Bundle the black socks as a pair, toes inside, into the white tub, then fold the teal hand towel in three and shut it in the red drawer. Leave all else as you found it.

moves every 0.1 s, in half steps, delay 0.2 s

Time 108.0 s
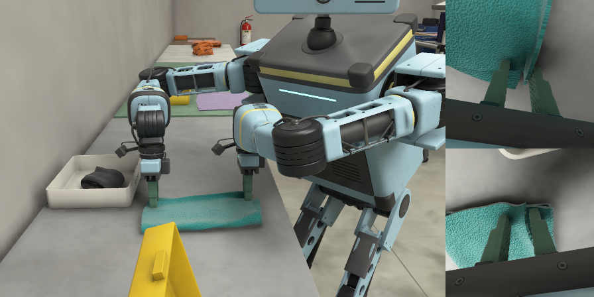C520 R456628497501599488495512599025e448562580 L519627505501599488495512599025e538566438

R504436498496498500500 L503436499500494500500
R506444462491498499500 L502446469502486501500
R510462427488500497500 L504466437503478502500
R511476405485500498500e489496436 L506480413506470501500
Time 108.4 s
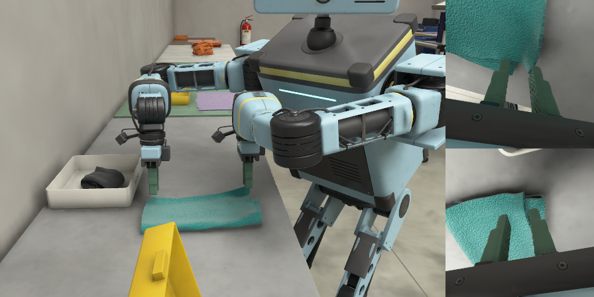C520 R456617497500599485495515599025e448558581 L519616506501599488492512599025e538561436

R511482396482498499500e491498432 L506488405506468501500
R512486394480498498500e494504430 L506490402505466503500
R513486397480498498500 L505492404503466502500
R511484396479498500500 L505490404505466503500
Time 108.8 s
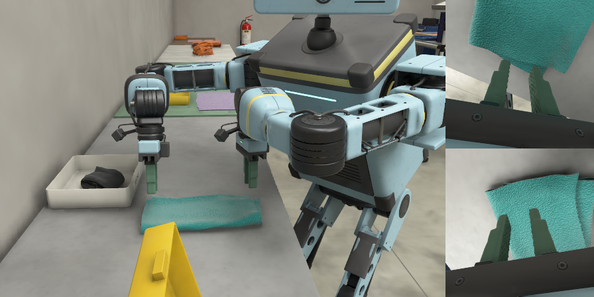C520 R459612476502596473494527596025e446559566 L520612487502600493470507595025e549560417

R512486394479498500500 L507492403505466503500
R511486396479498500500 L507492403506468501500
R512486403482498499500e512504435 L503492410504470500500
R509490424485500498500 L501494429502476501500
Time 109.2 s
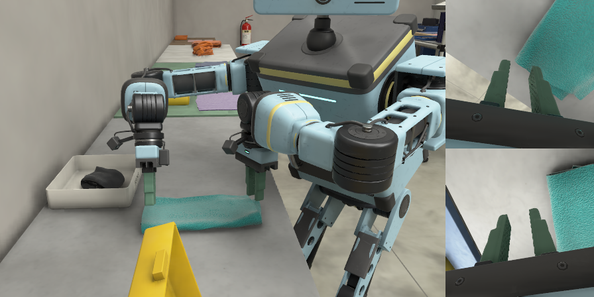C520 R462609453504591460493541591025e447561550 L522610466501600497446503584025e565560402

R504494449488500500500 L502496453502484501500
R502498476 L501498478502492501500
hold
hold
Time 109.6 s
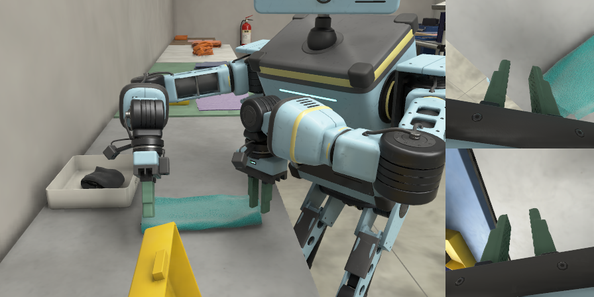C520 R464607439505587451493549587025e449562542 L522609452500600500433500574025e575560396

hold
hold
hold
B499500498
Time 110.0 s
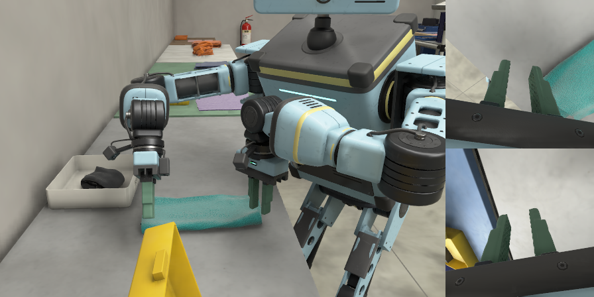C520 R464607438504587451493549587025e449562542 L522609452500600500433500574025e575560396

B498500494
R500500500 B496500488
B494501481
B493501474
B491501468
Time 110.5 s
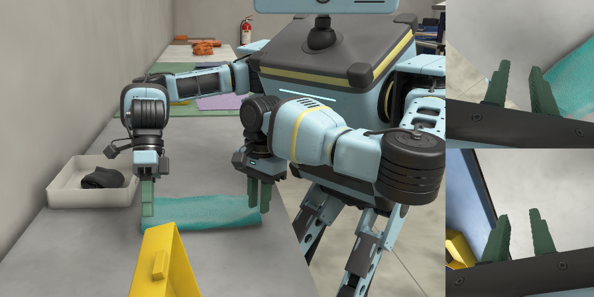C520 R462607442503587451495549587025e451562548 L521609454500600500435500576025e571560398

B489502463
B487502457
B485502451
B483503446
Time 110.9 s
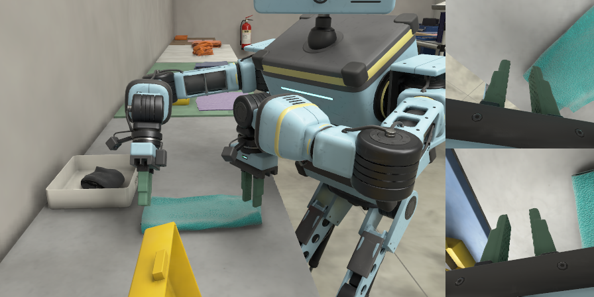C520 R458607457498587451504549587025e458562565 L517609464500600500443500582025e561560403

B482503441
B481503436
B480503432
B479504429
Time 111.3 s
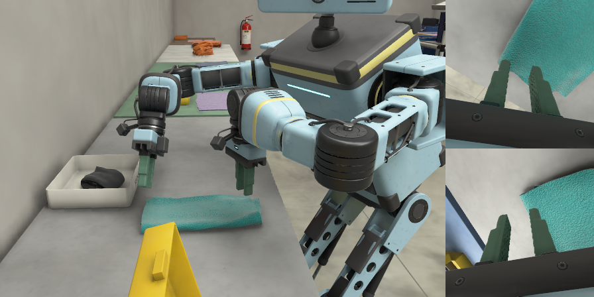C520 R454607484490587452519549585025e473562591 L514609480500600500458500591025e545560413

B478504426
L501500498 B477504423
B476505421
B476505419
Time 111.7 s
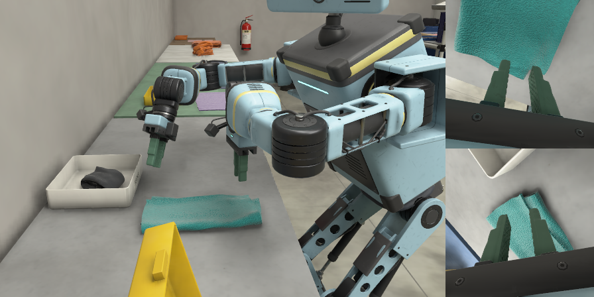C520 R456607519479587455537550578025e499562619 L514609501500600500479500598025e529560429

B476505417
B475505416
B475504416
B475504416
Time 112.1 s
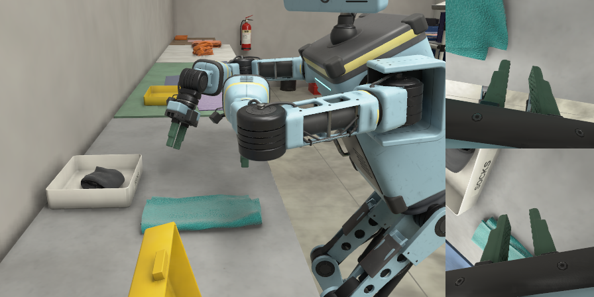C520 R467607556469587462556550567025e534562643 L519609525500600500504500600025e516560452

B475505418
B476505419
B477505420
B477504422
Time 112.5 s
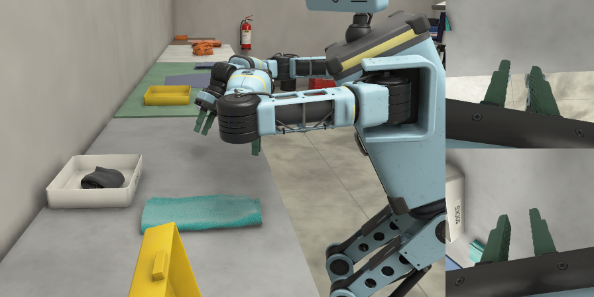C520 R488607590460587471571550550025e575562657 L530609547500600500530500596025e508560477

B478504425
B479504429
B479503432
B480503436
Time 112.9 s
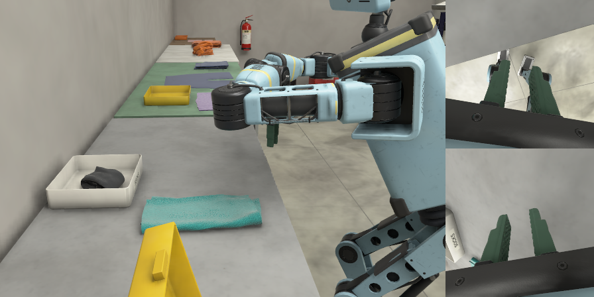C520 R514607616454587481581550532025e613562661 L545609564500600500551500586025e507560500

B482503440
B484503445
B486502450
B487502456
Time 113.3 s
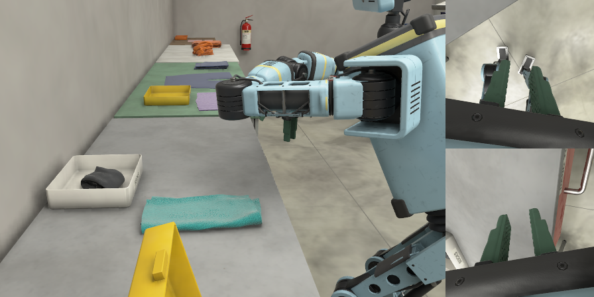C520 R540607632451587490585550516025e645562657 L560609575500600500567500574025e511560519

B488502462
B490501467
B492501473
B494501480
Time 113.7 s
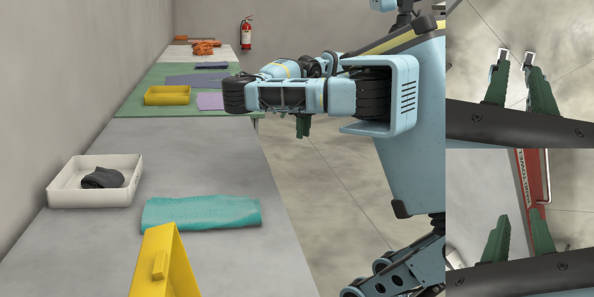C520 R559607639451587497587550505025e664562651 L571609581500600500576500565025e515560531

B496501487
B498500493
hold
hold
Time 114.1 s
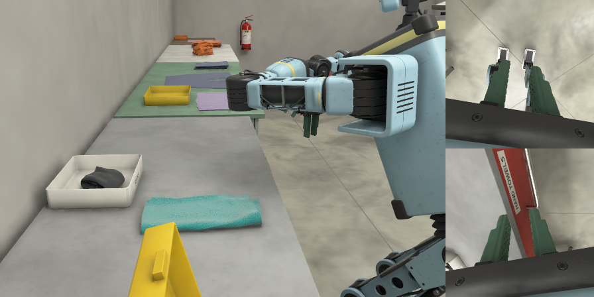C520 R567607642450587499587550500025e671562649 L576609583500600500579500561025e516560535

hold
hold
hold
hold
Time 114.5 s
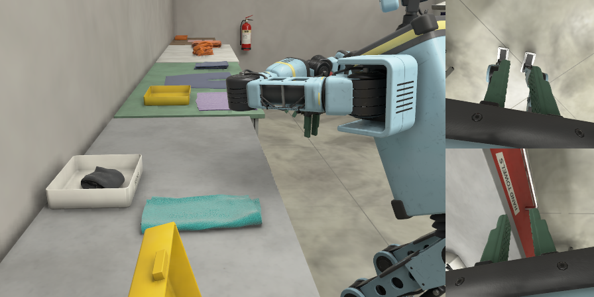C520 R567607642451587500587549500025e671562649 L576609583500600500579500561025e516560535

R498518499500500504517
R496538500500500512500
R492564498499498518500
R490582497500498523500
R489594496501498526500e526564487
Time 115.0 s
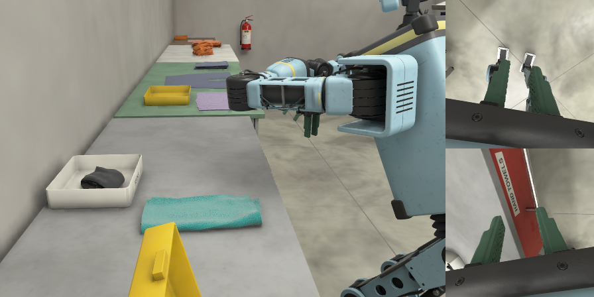C520 R566612642446584499584554500042e674568648 L576609583500600500579500561025e516560535

R489594496500498528500e523564483
R489594496500498528500e519568479
R490590497501498526500e514566476
R492568498500498521500
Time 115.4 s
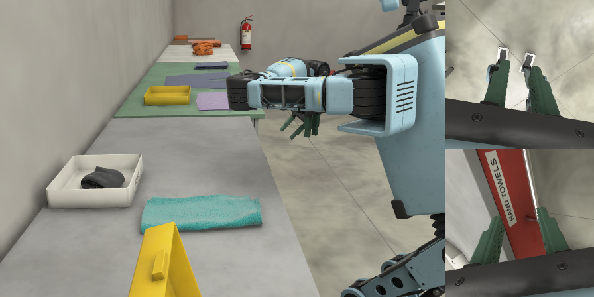C520 R564632641430572498572570501042e679582645 L576609583500600500579500561025e516560535

R497546498501498514500
R498524499
hold
hold
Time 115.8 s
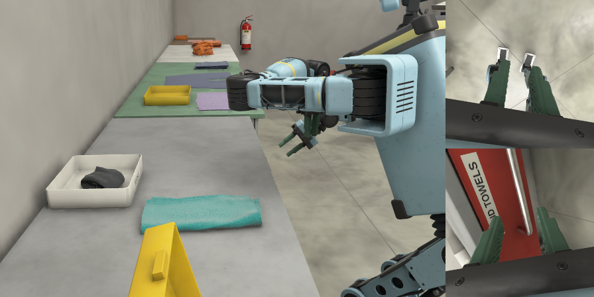C520 R562646640421562497562579503042e680590641 L576609583500600500579500561025e516560535

hold
R487508499
R473518498
R457532498
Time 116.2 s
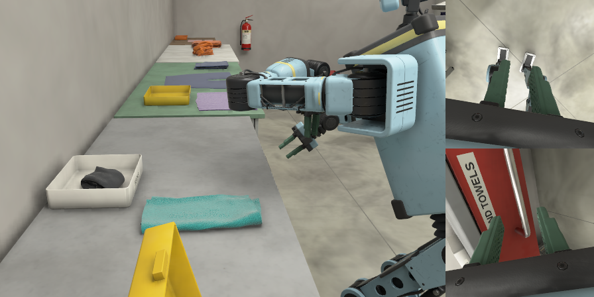C520 R561646640421562497561579503042e679590641 L576609583500600500579500561025e516560535

R445540499500502500500
R445538499
R453534498e441504482
R461528500500500500500
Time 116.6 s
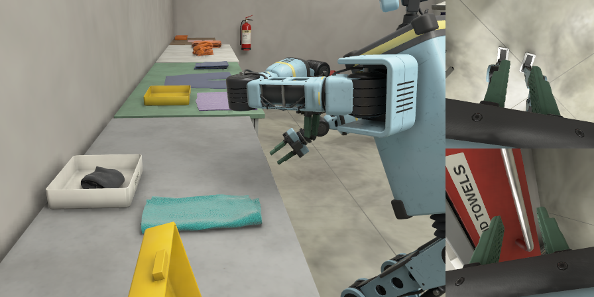C520 R550654639421562497562579502042e667594637 L576609583500600500579500561025e516560535

R467524502
R474518501
R484514500
R493508500
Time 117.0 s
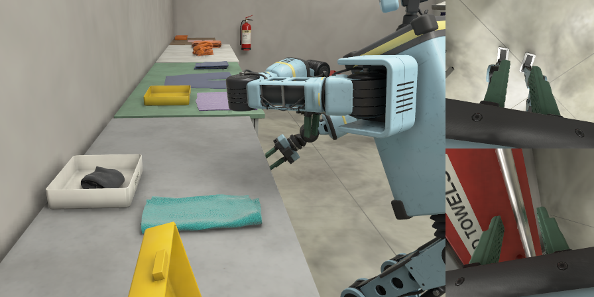C520 R543660639421562497562579502042e657594633 L576609583500600500579500561025e516560535

hold
hold
R500500500500500500460
R500500500500500500460
R500500500500500500465
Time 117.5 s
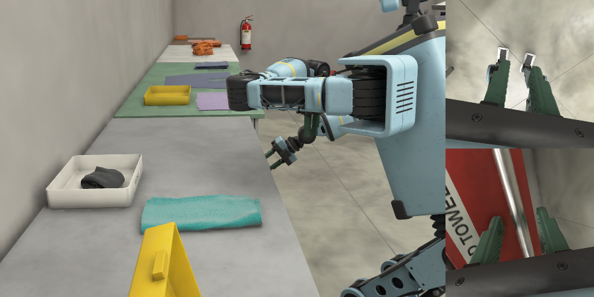C520 R542661639421562497562579502042e655595632 L576609583500600500580500561025e516560535

hold
hold
hold
hold
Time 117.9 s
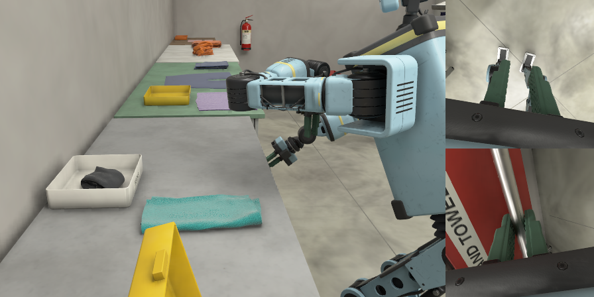C520 R542661639421562497562579502014e655595632 L576609583500600500579500561025e516560535

hold
R504498500
R515498502
R534498501
R556498502
R572498502
R586500503
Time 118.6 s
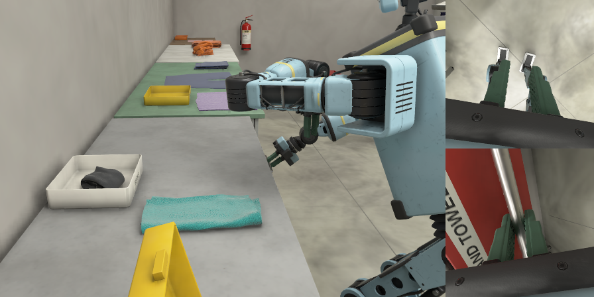C520 R547661639421562497562579502014e662595635 L576609583500600500579500561025e516560535

R591500502
R593500503
R593500503
R591500502
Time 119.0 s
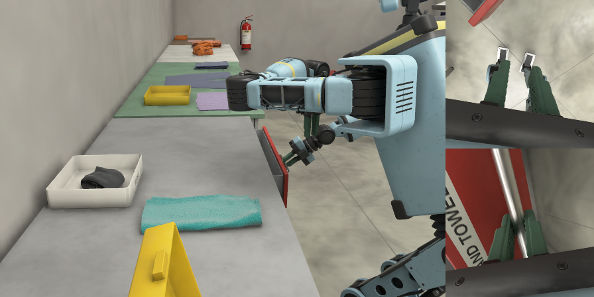C520 R565661640421561497561579502014e682596638 L576609583500600500579500561025e516560535

R591500502
R592500500
R592502500
R592502500
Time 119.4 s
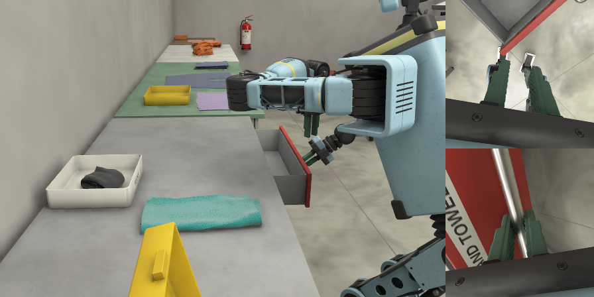C520 R585661641421561497561579502014e701593638 L576609583500600500579500561025e516560535

R592502500
R592502500
R586502499
R574502499
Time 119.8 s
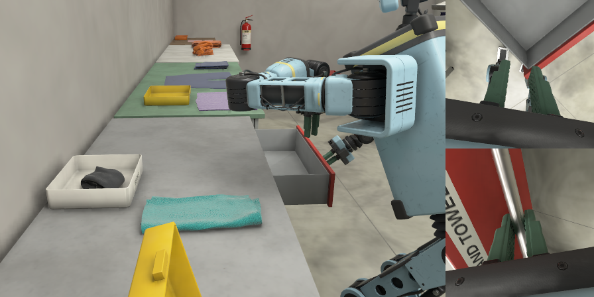C520 R605661642421561497561579502014e716585638 L576609583500600500579500561025e516560535

R558502496
R540502498
R525502496
hold
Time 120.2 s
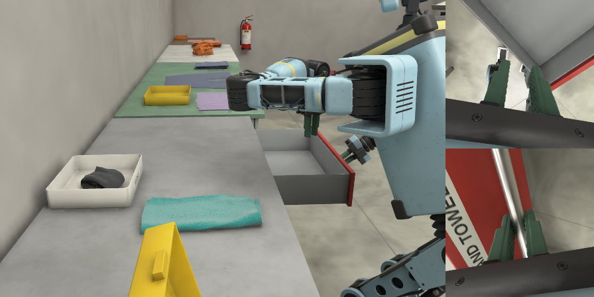C520 R620661642421561498561579502014e722575639 L576609583500600500579500561025e516560535

hold
hold
R500500500500500500500
hold
hold
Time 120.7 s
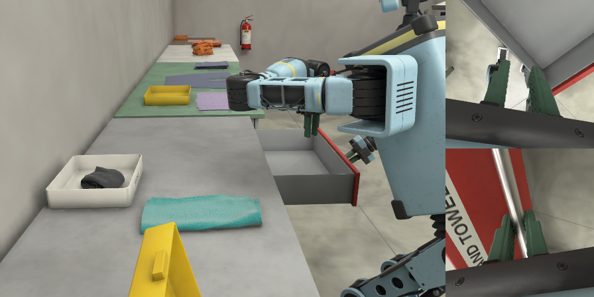C520 R622661643421561498561579502014e722573640 L576609583500600500579500561025e516560535

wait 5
R500500500500500500520 L500500500500500500511
hold
hold
hold
R503498499 L503500502
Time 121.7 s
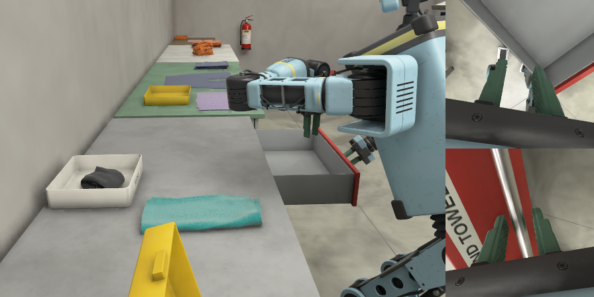C520 R622661642421561498561579502034e722573640 L576609583500600500579500561036e516560535

R515488497498500499500 L516502505
R527472497 L532504509499498502500
R526448499 L554508515
R514426499 L570510519498498503500
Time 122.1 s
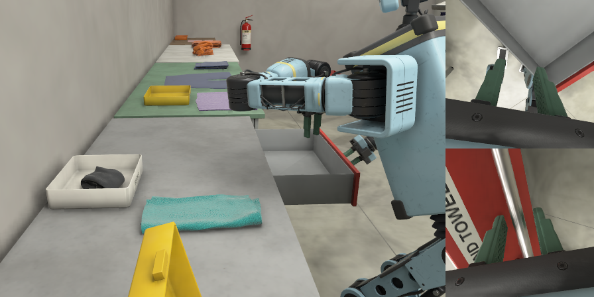C520 R624659642421561497561579502034e724569640 L578609584500600500579500561036e519560539

R489410498 L577510523496496502500
R467404497 L578512524496496502500
R456408496499498497500 L579512523498496503500
R453420494501494494500 L579512523498496503500
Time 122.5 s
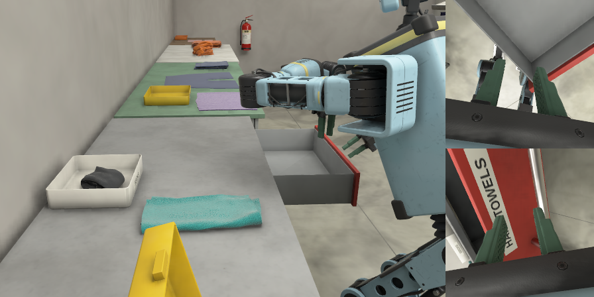C520 R625642642421562498562579501034e730560638 L593611588498600498578503563036e531562552

R449440489505488487500 L579510523498496503500
R443462486509482480500 L578510522
R439478486509478475500 L573510521499498502500
R439482486510476474500 L563510518499496502500
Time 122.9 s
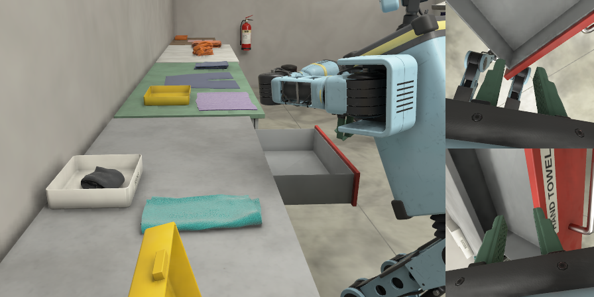C520 R614626641426568494567574508034e723555642 L611614593494600496576507565036e547562563

R442484485509478473500 L541506512499498502500
R442484485510478474500e398462525 L522502506
R439484486511476472500 L508500502
R441482487511476472500
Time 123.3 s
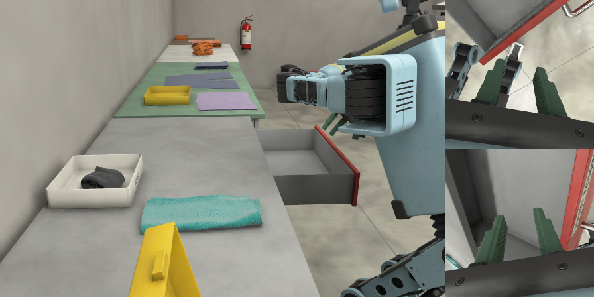C520 R601623637443581489577558526034e702549649 L623616597493600494575509566036e557563568

R441482487510478474500 L499500502
R443484486510478474500
R442482488511476472500
R442480488510476471500
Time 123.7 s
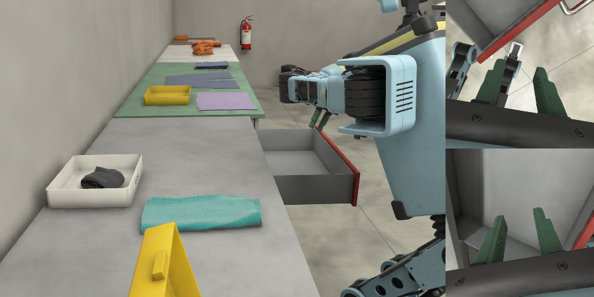C520 R589620635463592488581538544034e679542650 L623616597493600494575509566036e557563568

R442480488509478473500
R447484488509480475500e403482465
R459488490508484482500
R473490494507490488500
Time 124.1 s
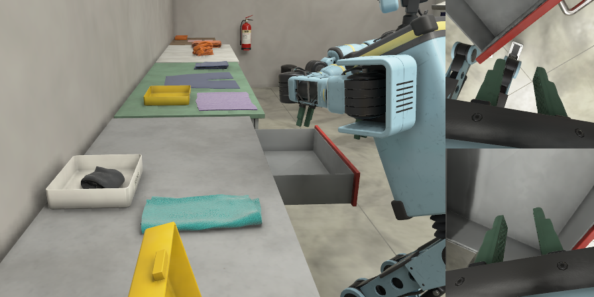C520 R576615632486598490578517561034e656539644 L623616597493600494575509566036e557563568

R489496498
R497498501
R502500501500500500500
R500500500
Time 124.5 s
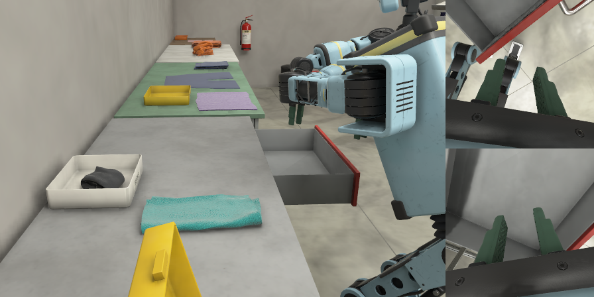C520 R571614631494600494575509566034e649538641 L623616597493600494575509566036e557563568

B500500501
B501503506
B503507515
L498500499 B506512526
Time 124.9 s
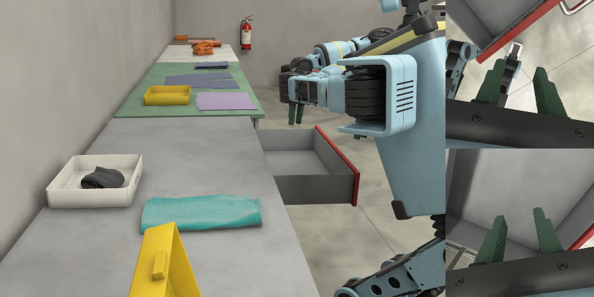C520 R570614630494600493574509567034e648538640 L622616597493600494574509566036e557563567

B508517536
B510521546
B511524554
B512528561
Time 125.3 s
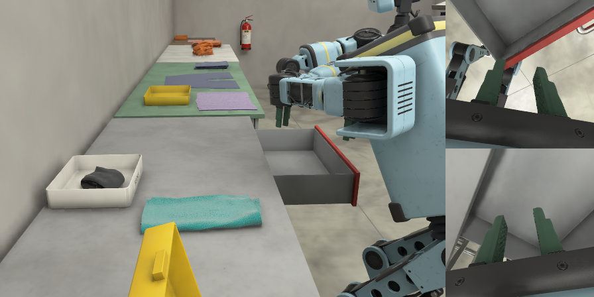C520 R551614620495600493567509574034e627538638 L606616592494600494567509574036e544563556

B513531567
B514533572
B514535576
B514536578
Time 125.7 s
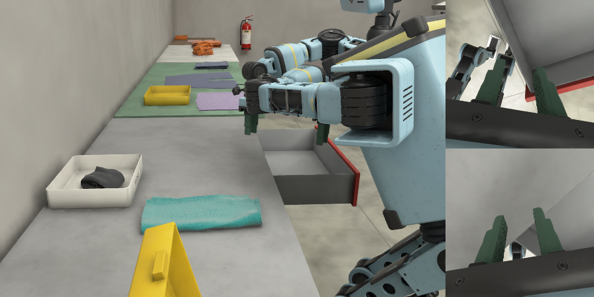C520 R518614594496600492550509586034e589538628 L578616578495600493551509586036e524563530

B515536578
B515536578
B514535576
B514534573
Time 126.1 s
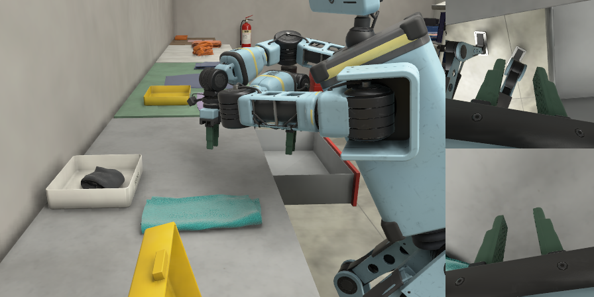C520 R486614556498600491528509595034e548538605 L548616555497600492529509595036e508563495

B513531569
B512528563
B511525555
B510522547
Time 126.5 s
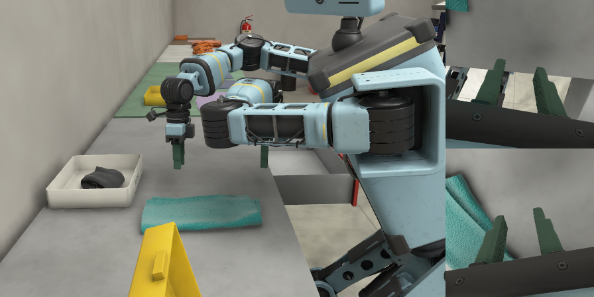C520 R467614516500600491508509599034e516538578 L528616528499600492508509599036e501563462

B508517538
B506513529
B504508519
B502504509
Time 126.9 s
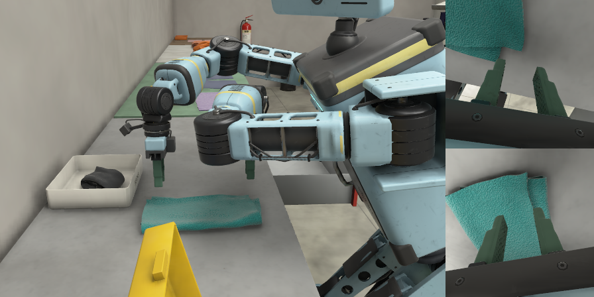C520 R460614492501600491495509600034e501538559 L519616511500600491496509600036e500563442

hold
hold
hold
hold
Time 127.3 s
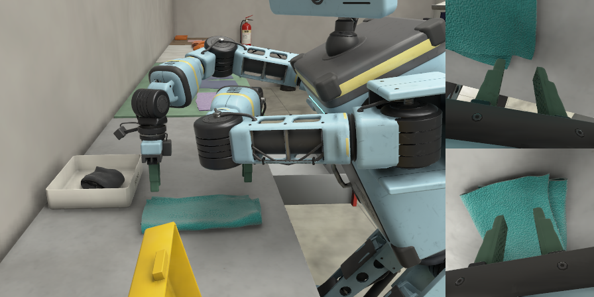C520 R459614489501600491494509599034e500538557 L518616509500600491494509599036e500563440

hold
R498508503 L497506501500500500492
R495530516503502499500 L491522504498502499500
R492550526506504501500 L484538507
R489562531506504501500 L481550510498502499500
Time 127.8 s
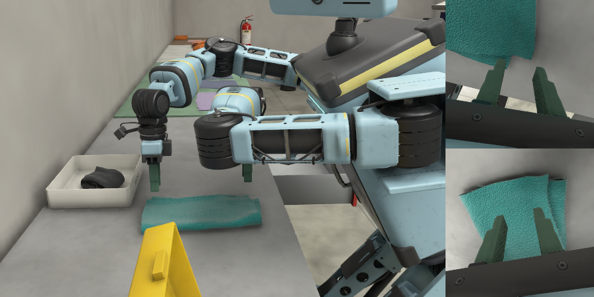C520 R459615490501600491494509599034e499540557 L517617509500600491495509599028e500564440

R491560527505502503500 L484552507
R495550516 L491544504499502502500
R498532503 L497530501
R500518500500500500497 L500516500
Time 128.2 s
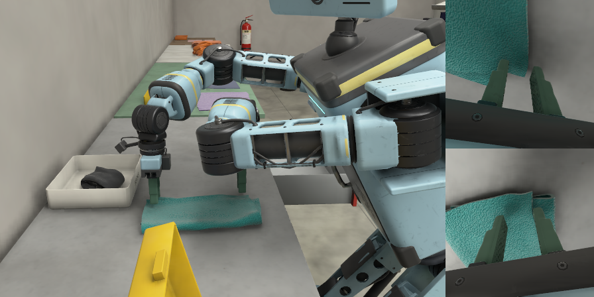C520 R457628496500600496496504600034e499546558 L514628511501599490496511599028e502569441

R502510501501500498490 L500508500
R502506501
R502504501500500500509 L500504500
hold
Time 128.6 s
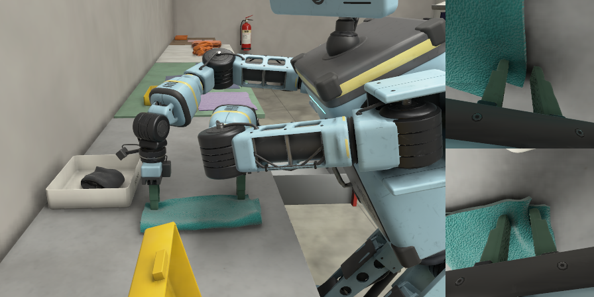C520 R457630496500600496496504600024e499547557 L514630511500599489496511599028e502570442

hold
hold
hold
R501504503501500498492 L500502500501500498492
R500504504
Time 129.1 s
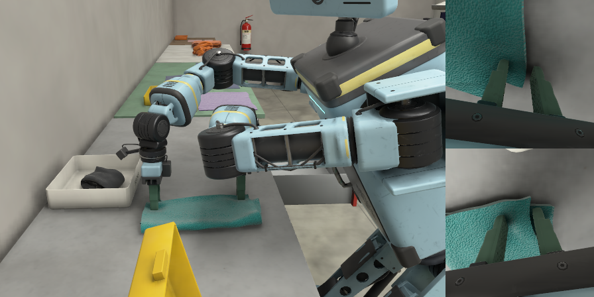C520 R457630496500600495496505600032e499547558 L514631511500599489496511599028e502570442

R500504507500500500492 L500504500500500500492
R501504510500500500492 L499502502500500500492
R500504512501500498492 L499502502
R498504511501500498492 L500502500503500499494
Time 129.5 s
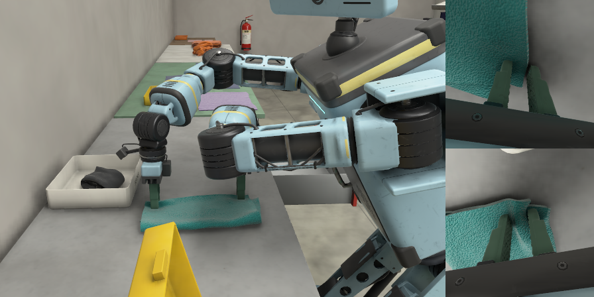C520 R457630497500600495496505600018e499547559 L514631511500599489497511599013e502570442

R499504509
R501504510502500501495 L498502499500500500497
R500504512
R500504512500500500496 L500504500
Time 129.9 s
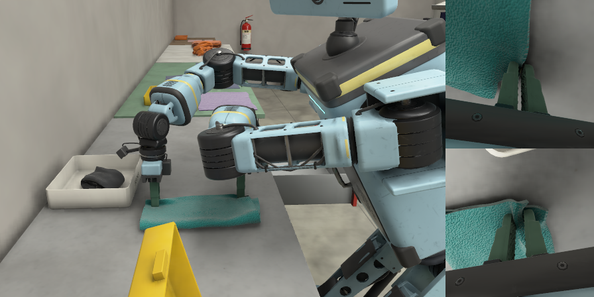C520 R457630499500600495496505600010e499547560 L514631511500599490497510599003e502570441

R499504509
L500502500500500500497
hold
R501504503503500499497
